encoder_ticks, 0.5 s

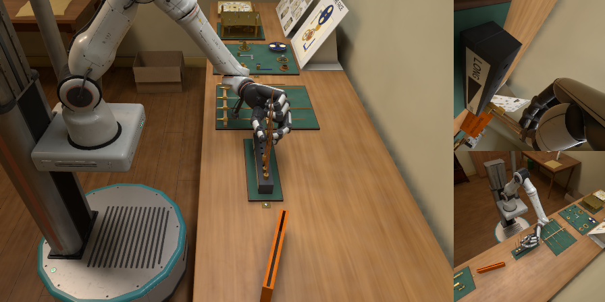R joints -16 31 115 -129 100 24, 605 -140 142, -17 -99 1, 98 -17 -3, 0, tips 22 57 176, 34 78 178, 9 77 178, -14 60 79, -31 60 72. Torso joints 430. Base. Camera 497 -870 743, 0 74 -67, 100 1 1
1861,2405,3357,576,3188,2324,0,22,57,176,34,78,178,9,77,178,-14,60,79,-31,60,72,430,0,0,2048

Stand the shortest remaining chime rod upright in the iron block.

1862,2412,3358,574,3190,2331,0,23,71,171,32,71,175,8,70,175,-14,60,79,-31,60,72,430,0,0,2048
